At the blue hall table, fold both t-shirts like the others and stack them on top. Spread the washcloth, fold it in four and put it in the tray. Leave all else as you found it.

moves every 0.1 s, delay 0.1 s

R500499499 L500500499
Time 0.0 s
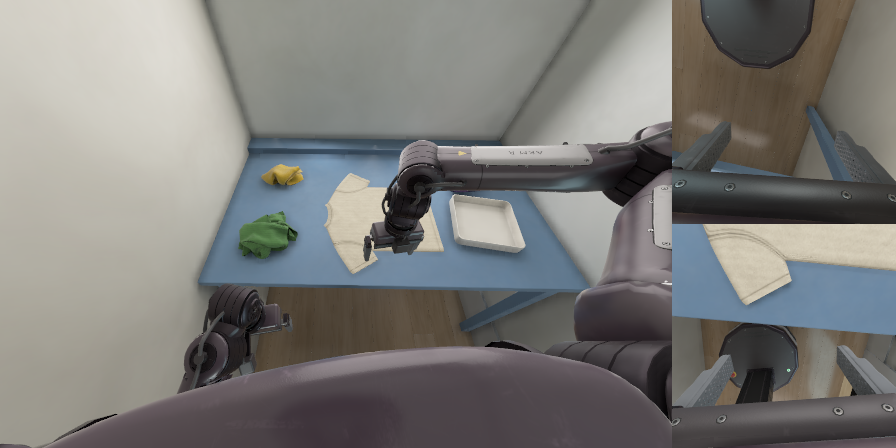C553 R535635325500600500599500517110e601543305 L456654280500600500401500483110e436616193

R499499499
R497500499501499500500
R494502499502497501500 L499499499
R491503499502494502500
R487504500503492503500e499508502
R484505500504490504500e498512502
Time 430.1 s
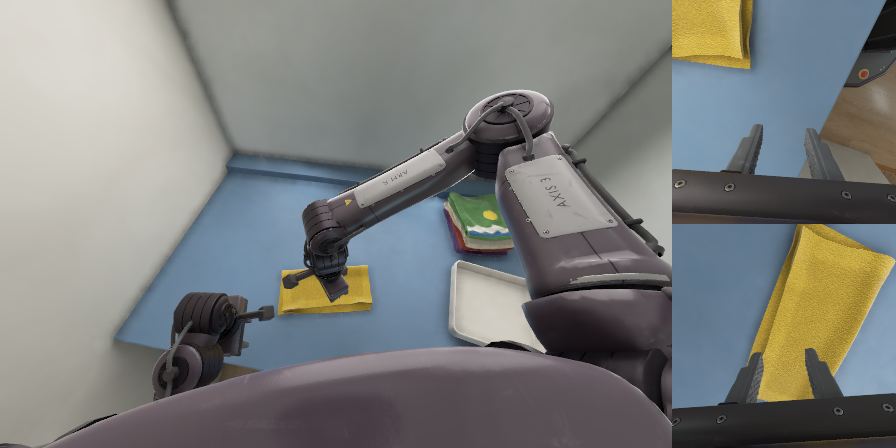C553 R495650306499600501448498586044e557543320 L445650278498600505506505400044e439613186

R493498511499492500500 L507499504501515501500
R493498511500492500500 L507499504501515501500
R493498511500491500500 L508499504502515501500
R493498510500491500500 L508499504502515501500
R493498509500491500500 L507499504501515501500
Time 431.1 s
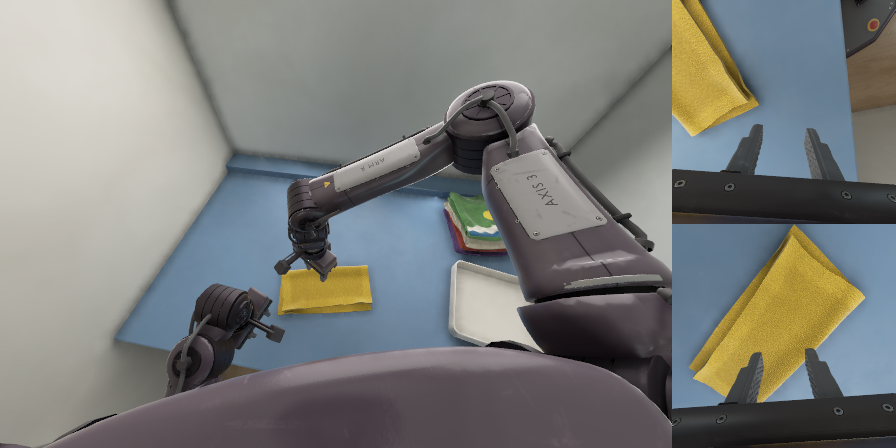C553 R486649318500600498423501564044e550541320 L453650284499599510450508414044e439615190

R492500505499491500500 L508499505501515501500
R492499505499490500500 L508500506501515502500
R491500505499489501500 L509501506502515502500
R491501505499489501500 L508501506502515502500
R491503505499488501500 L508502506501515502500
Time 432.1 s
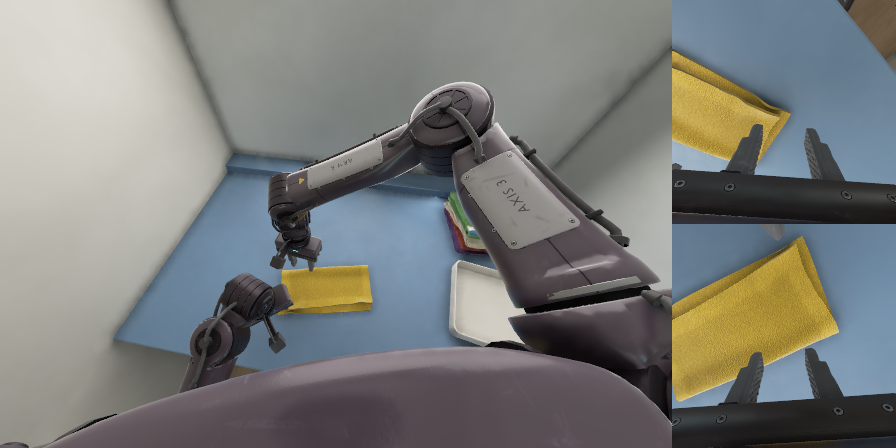C553 R475651324500600493404502526044e538540318 L461652292499599516410506456044e438619199

R490507502499488501500 L509506509502515503500
R490508502498488501500 L509506509502515503500
R489508502498488501500 L509507510501515502500
R488508501499487501500e485514495 L510508511501514502500
R489508500499488501500e488517497 L509507510502513502500
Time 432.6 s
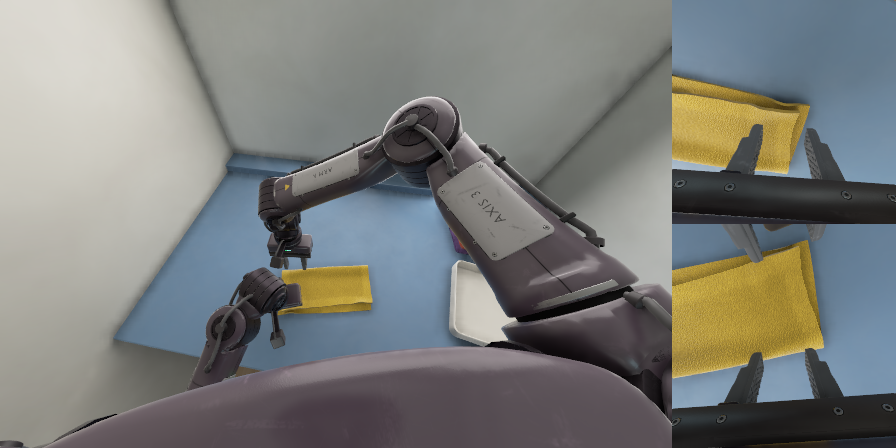C553 R469656325500599489400501503044e530543316 L466656298499598518401502484044e437621205

L506504505501509501500
R499501499500498500500
L501499499
hold
hold
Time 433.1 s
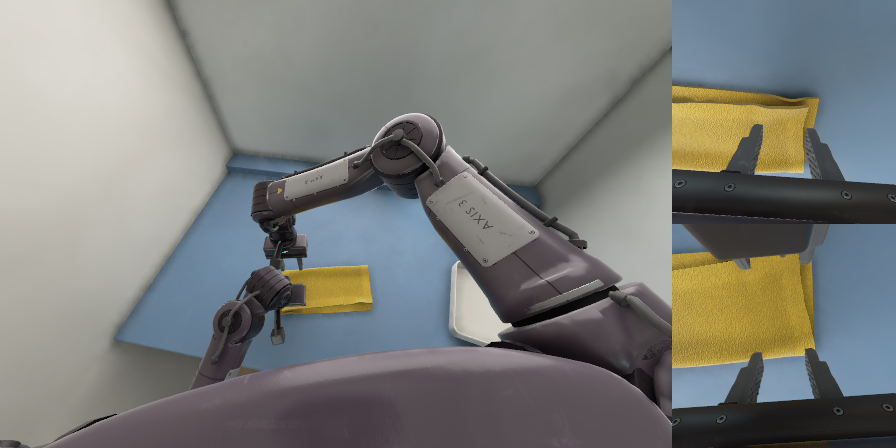C553 R466658325501599488400500494044e526548314 L468658300499598519400501495044e437622207

hold
R501499500
R502499500
hold
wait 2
R501506499e499509500 L501506499
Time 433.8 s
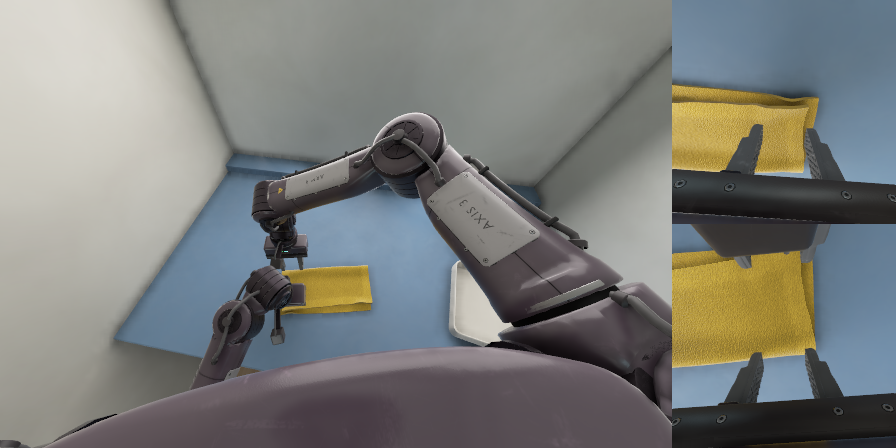C553 R466658326501599488400500494044e526548315 L468658300499598519400501494044e437622207

R501512499e500518500 L502512499501500501500
R501515499 L502515500
R501515500 L501514500
R501514499500500501500e499515499 L501514499
R501513499e500517499 L501513498
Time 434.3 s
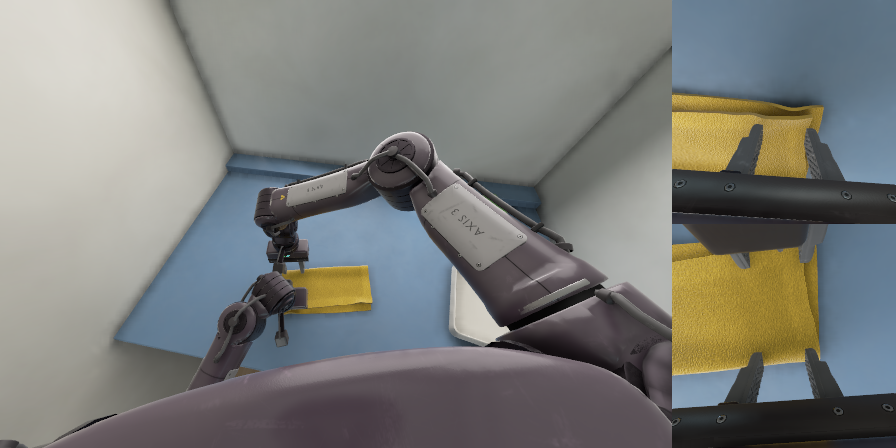C554 R467665326501599488400500494044e526554314 L468665300499598520400500494044e432621208

R502508499e500512499 L502508499
hold
hold
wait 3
R501501499 L501501499
R501502498 L501502499
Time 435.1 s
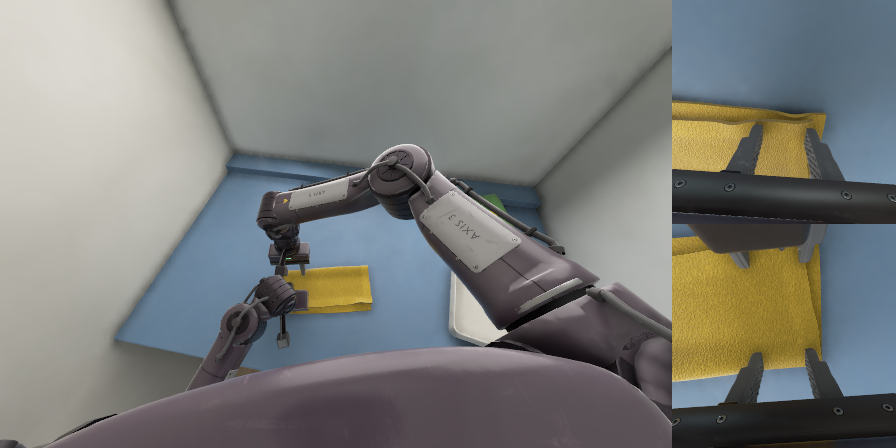C553 R467668326500599488400500494044e527559314 L468668300499598520400500494044e430621209

R501503498
R501503499 L501501500
R501504499
L501502500
hold
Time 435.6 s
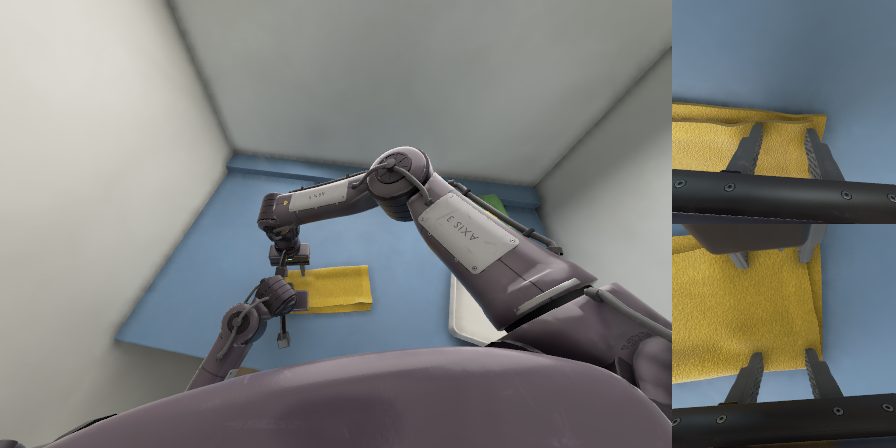C553 R467670326500599488400499494044e526560314 L468669300499598520400500494044e429621209

hold
L500502500
hold
R501503498 L501502500
hold
hold
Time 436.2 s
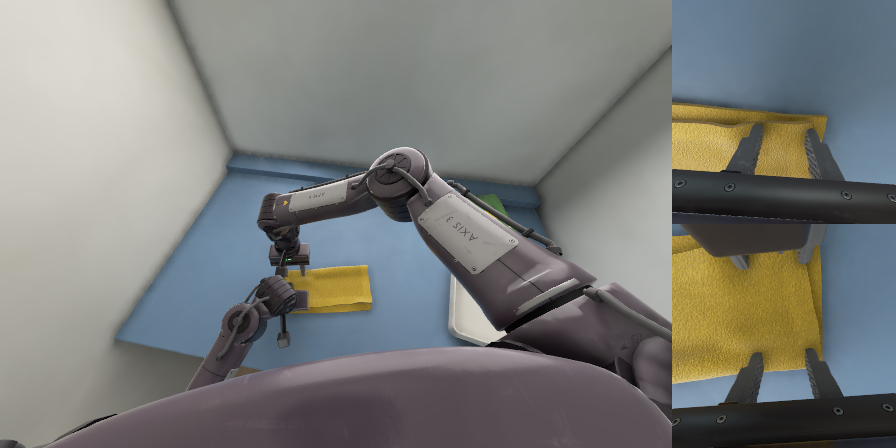C553 R466670326500599488400499494044e526560314 L468669301499598520400500494044e429621210

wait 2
R501503498499500500497 L500502500500500500497
hold
R501503499500500500500
R501503499500500500496 L500503500500500500508
hold
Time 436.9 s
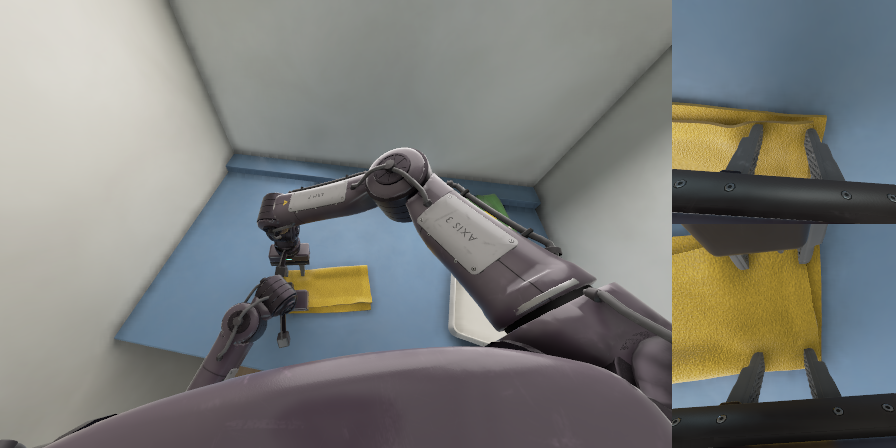C553 R466670326500599488400500494040e526560314 L468669301499598520400500494042e430621210

R501503498500500500497 L501502500500500501497
hold
R501503498500500500497 L500503500
L500503499500500500508
R501502499500500500497 L500503499500500500497
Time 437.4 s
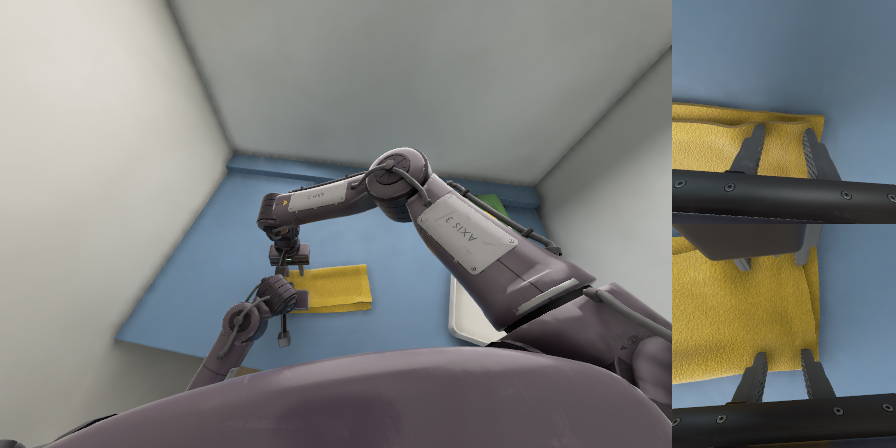C553 R466670326500599488400500495035e526560314 L468669301498598520400500494038e429621210

hold
R501503498500500500497
hold
R501503499500500500497
L500503499500500500497
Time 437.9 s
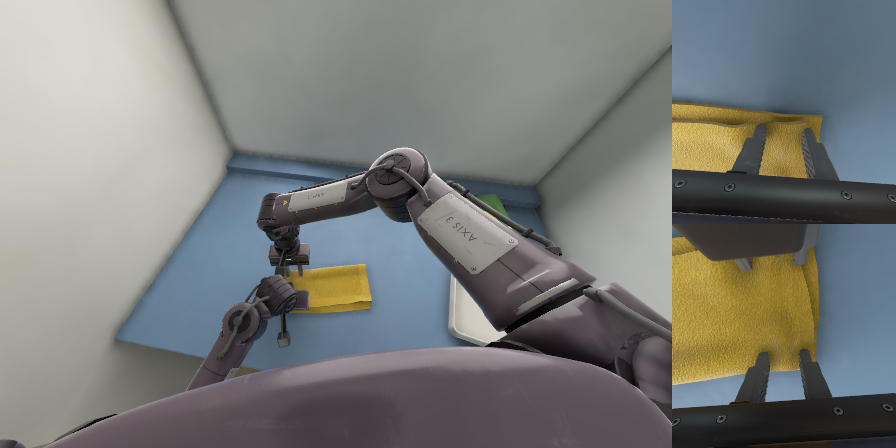C553 R466670326500599488400500495028e526560314 L468669301499598520400500494037e429621210

R501503499500500500497
L500503499500500500497
R501503499500500500497
L500503499500500501497
R502503499500500500497
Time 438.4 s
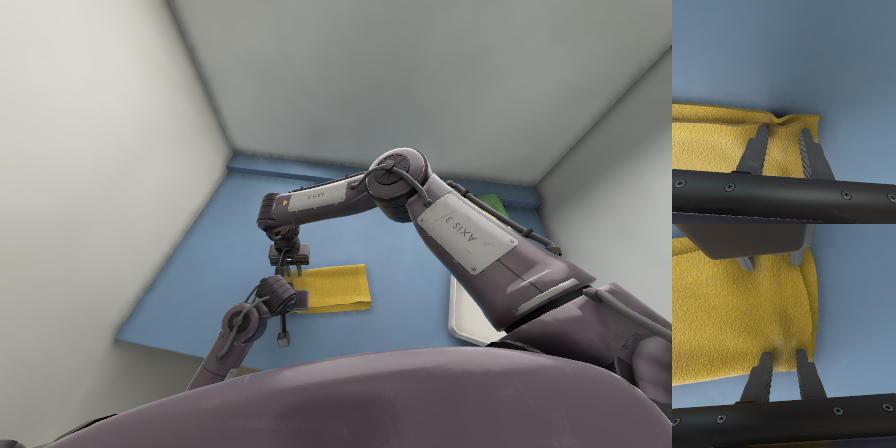C553 R466670326500599488400500495024e526560314 L468669301499598520400500494029e429621210

L500504499500500500497
R502503499500500500497
L500503499499500500497
R501503499500500500497
L500503499500500501497
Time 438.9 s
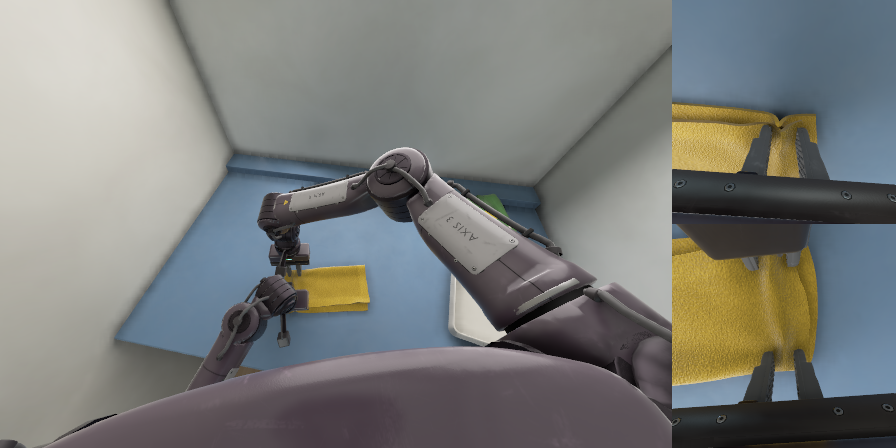C553 R466670326500599488400499495018e526560314 L468669301499598520400500494025e430621210

hold
L500503499500500500497
L500503499
L500503499500500500497
hold
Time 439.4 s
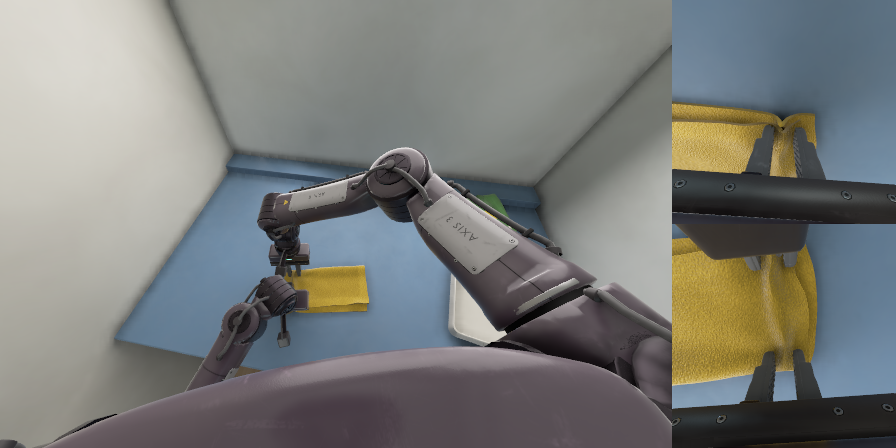C553 R466670326500599487400499495018e526560314 L468669301499598521400500494018e429621210

L500503499500500500497
hold
L500502499499500501497
hold
L500503499500500500497
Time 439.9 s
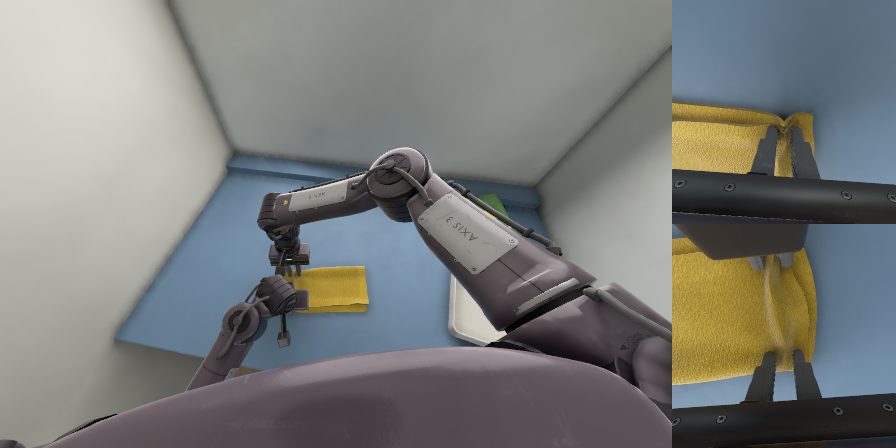C553 R466670326500599487400499495018e526560314 L468669301498598520400500494014e429621210

hold
hold
hold
hold
hold
hold
L500504499
hold
L500503499
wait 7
R501503499500500500494 L500502499500500500496
hold
R502502499
hold
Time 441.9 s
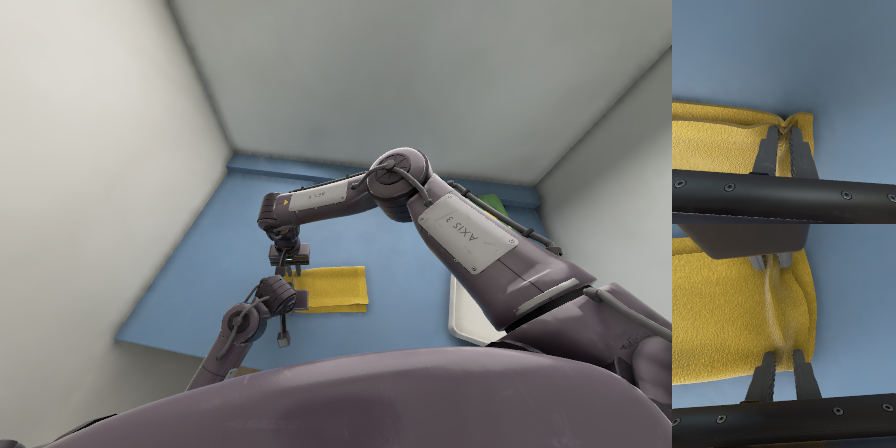C553 R466670326500599487400499495018e526560314 L468669301499598521400500494012e429621210

hold
R501502499500500499495 L500503498499500501497
hold
R501502499501500500500 L500502498
L500502498500500500500
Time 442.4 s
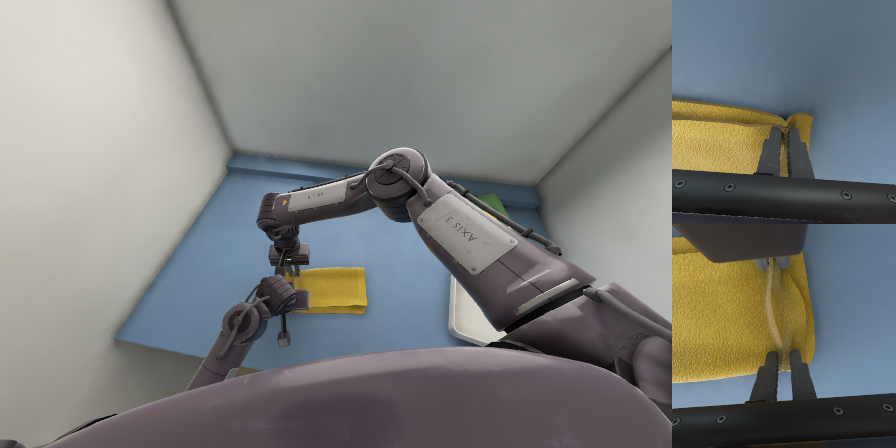C553 R466670326501599487400500495012e526560314 L468669301499598520400500494006e429621210

R501502499500500500496
hold
hold
R504493499 L504494498
R508484499500500500497 L508486498
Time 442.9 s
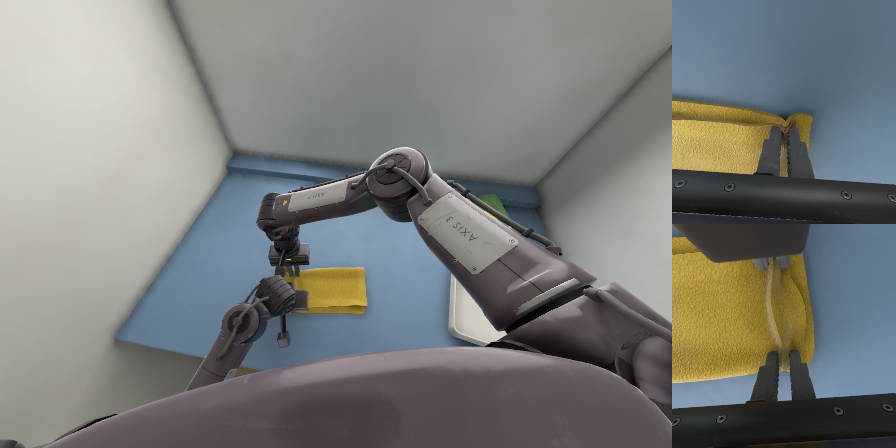C553 R466670325500599488400500495011e526560314 L468669301499598521400500494006e429621210

R510479501501500500497 L511482499499501500500
R511480500501500500497 L512482499
R512482499500501500497 L513484498500501501500
R513484500500502501500 L513486498500501502500
R515485500500502503497 L513488499499501503500
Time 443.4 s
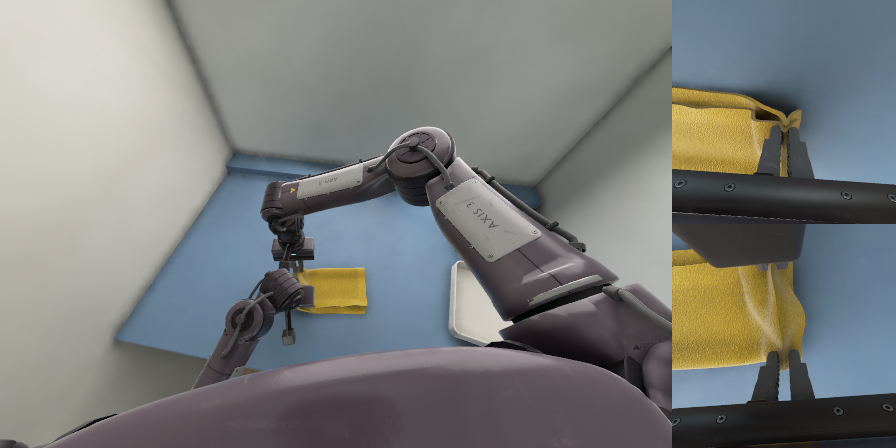C553 R471660325500599488400500495010e533553317 L473661301499598520400500495006e433622212

R518486500500502504500 L514489499499501504500
R519488499500502504500 L515490499500502504500
R520491499500502504500 L515493498500502504500
R520496499500503505500 L516497498500501504500
R519499499500503505500 L516499498500501505500
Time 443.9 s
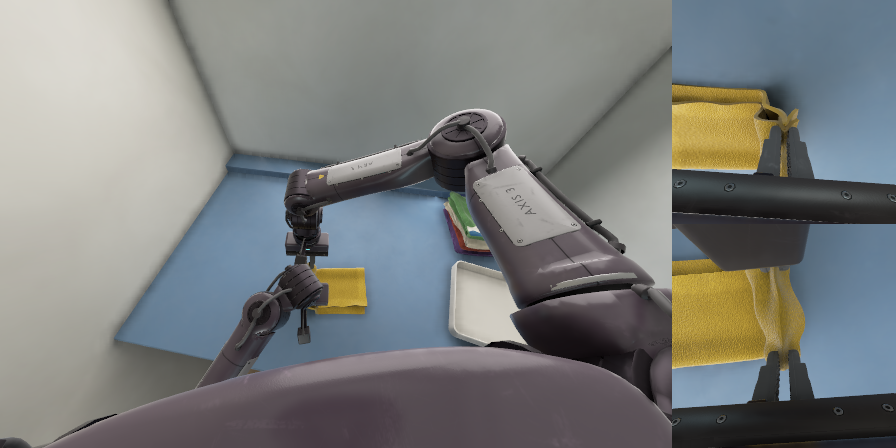C554 R480654325494599488400493499009e549549320 L481655300493598520400493498006e432623220

R520502499500502505500 L517502498500502506500
R520504499500502505497 L517503499500502506500
R520505498501503506500 L517504499500502505500
R519506498501503506500 L517505498500502505500
R519507499500502505504e525503495 L517506498500502505500
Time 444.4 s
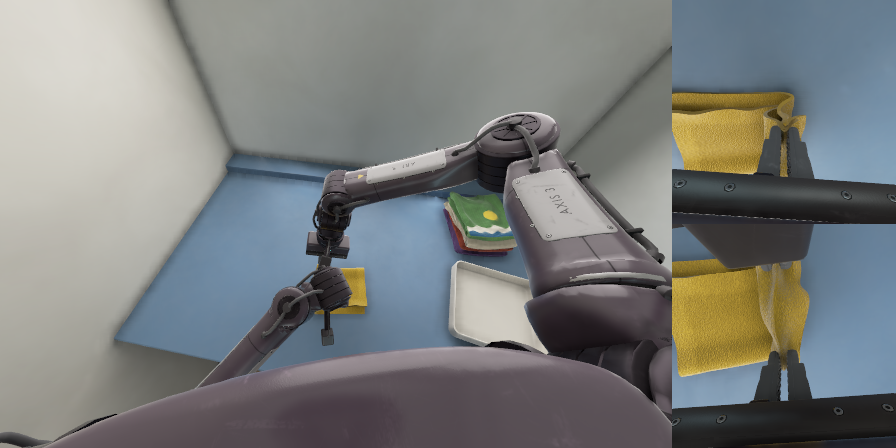C554 R491655325483598489402483504006e567550319 L490657300483596520402483501006e433623232

R518508499500502504500e522503494 L516507499500501505500
R517508499500503504500e521504494 L515507499500501503500e512500513
R518510499 L516508498500502502500
R518511499500502502500 L516508498500502501500
R516510498501502501500 L514507499500502500500
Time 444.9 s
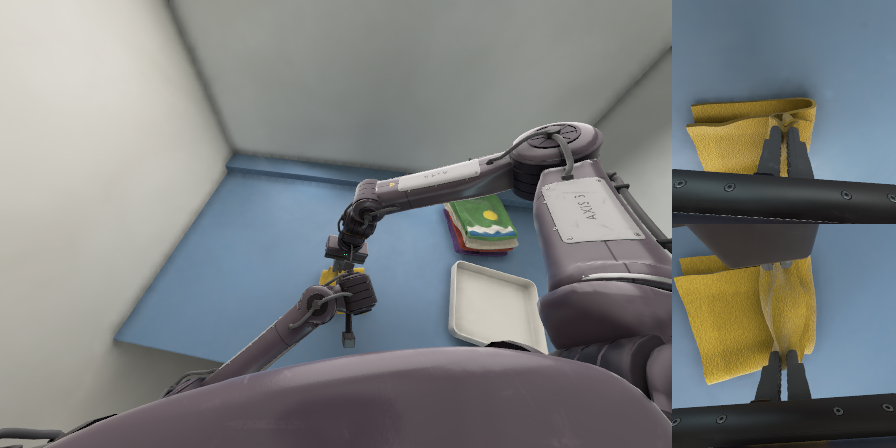C554 R501660325475596489403476508006e579552316 L499661300476595521403475504006e438623240

R510506498 L508505499
hold
R499500500
hold
hold
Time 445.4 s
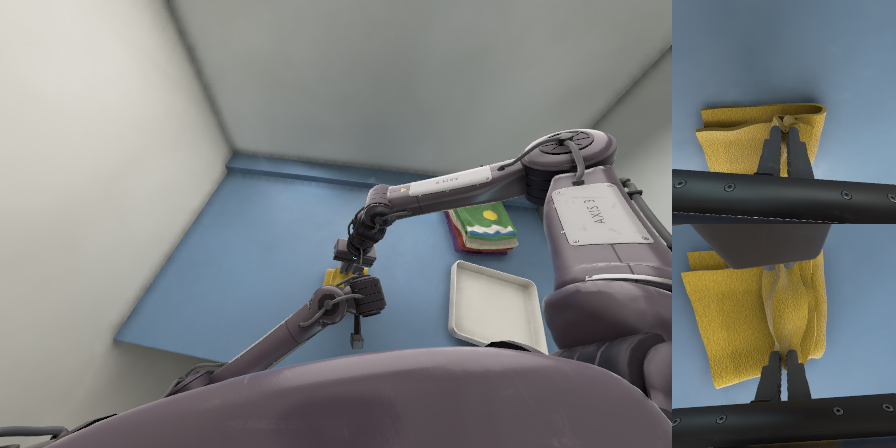C554 R506663325474596490404475509006e583553315 L502663300477595522403475506006e440623242

hold
hold
L499500498
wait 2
L499499499
hold
R500500499500500498500 L500500499499500498500
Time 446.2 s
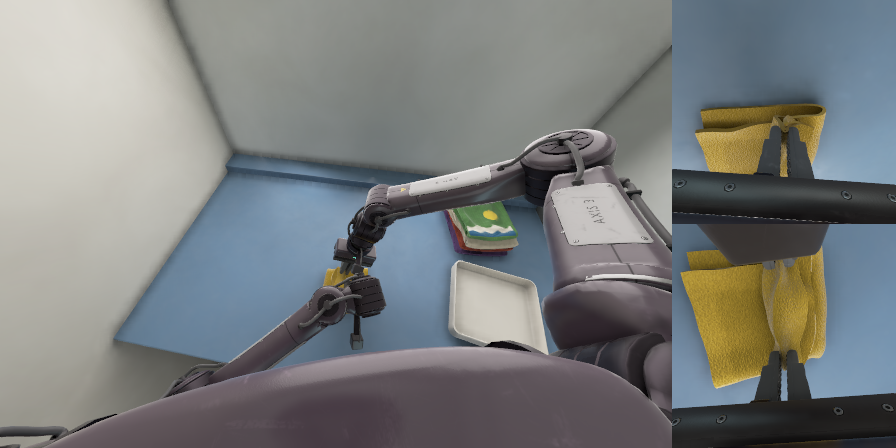C554 R506663325474596490404475509006e583553315 L502663300477595522403475506006e439623242

R500500499499500494500 L503500499499500494500
R501500499499500490500 L505499499499500491500
R501500499500499489500 L504499498499500490500
R501500499500499492500 L503499499500500492500
R501500499500500496500 L502500499
